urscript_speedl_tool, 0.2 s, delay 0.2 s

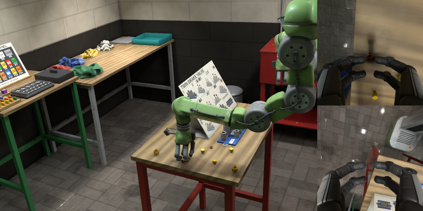R 617 755 1830, 0 100 0, -23 0 -97, 16, tips 19 -16 131, 18 16 131, -18 16 131, -18 -17 131. L 46 858 1316, 0 100 0, 38 0 93, 17, tips 19 16 131, 18 -16 130, -18 -16 131, -18 16 130. Base. Camera 882, -4 41 91, 100 9 0

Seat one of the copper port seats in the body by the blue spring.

speedl(in_tool([0.000, 0.000, 0.000, 0.00, 0.00, 0.00]), a=5) # right
rq_move(223) # right
set_thumb([0.000, 0.000, 0.000]) # right
set_index([0.000, 0.000, 0.000]) # right
set_middle([0.000, 0.000, 0.000]) # right
set_ring([0.000, 0.000, 0.000]) # right
speedl(in_tool([-0.003, -0.001, 0.017, 0.00, 0.00, 0.00]), a=5) # left
rq_move(222) # left
set_thumb([0.000, 0.000, 0.000]) # left
set_index([0.000, 0.000, 0.000]) # left
set_middle([0.000, 0.000, 0.000]) # left
set_ring([0.000, 0.000, 0.000]) # left
set_base([0.000, 0.000, 0.00])
